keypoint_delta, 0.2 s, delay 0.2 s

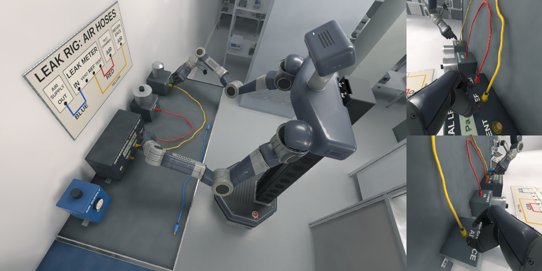R -115 856 1028, -71 69 15, -21 0 -98, 14, tips 15 26 124, 15 68 125, 6 43 69, -10 41 62, -22 40 56. L -235 856 541, -71 68 19, -26 0 -96, 14, tips 15 -27 124, 15 -67 126, 6 -43 69, -10 -41 61, -22 -40 55. Base. Camera 943, 7 81 58, 100 -9 0

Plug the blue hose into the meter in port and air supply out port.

R537454506499501496501501505t500500500i500500500m500500502r500500503l500500502 L530455477t500501500i500500500m500500503r500500503l501501504 B500500500
